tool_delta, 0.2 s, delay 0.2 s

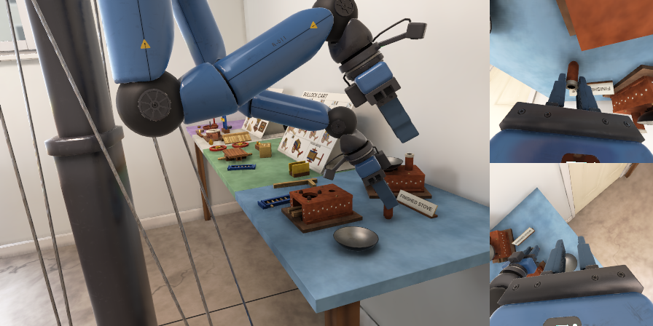R 260 119 539, 49 86 -12, -25 0 -97, 26. L 321 327 724, 49 86 -12, 25 0 97, 24. Base. Camera 376, -2 27 96, 100 9 0

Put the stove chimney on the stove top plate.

R500500500 L497500494500500500494 B500500500
